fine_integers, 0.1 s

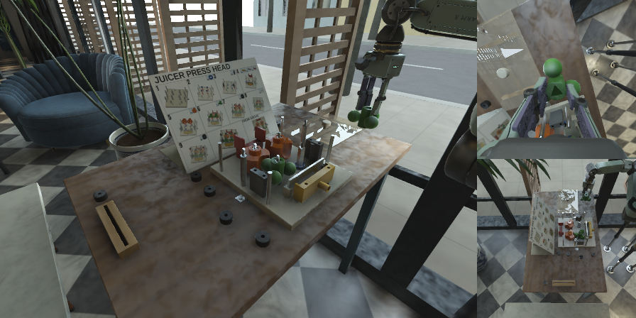R 522 -262 169, 0 -1 -100, -92 38 0, 34. Base. Camera 273 478 422, 64 -55 -54, -66 -75 -1
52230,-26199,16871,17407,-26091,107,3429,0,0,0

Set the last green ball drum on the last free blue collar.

53664,-21149,18271,16420,-26838,-9,2450,1,0,0
